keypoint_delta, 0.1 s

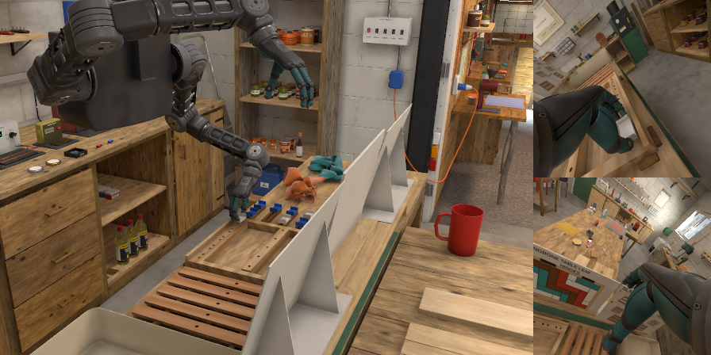R 56 276 1266, 0 100 0, 81 0 -58, 96, tips 15 -12 123, 21 106 124, 4 106 125, -13 107 122. L -83 790 1712, -3 99 -10, 41 10 90, 42, tips 15 -18 124, 24 -75 125, 6 -75 125, -10 -43 56. Base. Camera 866, 1 35 93, 100 -2 0

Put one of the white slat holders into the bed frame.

R500500500 L500504500494498487506501513t501480496i499511498m500510497r500501501 B500500500
